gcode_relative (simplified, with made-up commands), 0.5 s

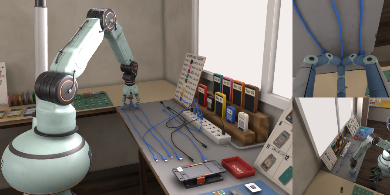R 392 387 17, 6 21 -98, -69 72 11, 2, tips 0 -10 131, 7 5 131, -8 4 128. Base. Camera -63 -1049 515, 34 89 -29, 93 -37 -4

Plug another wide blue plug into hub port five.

G91 G1 X-0.1 Y-0.2 Z23.0 A0.0 B0.0 C0.0 S0.0
M100 (thumb) 0.0 1.1 0.2
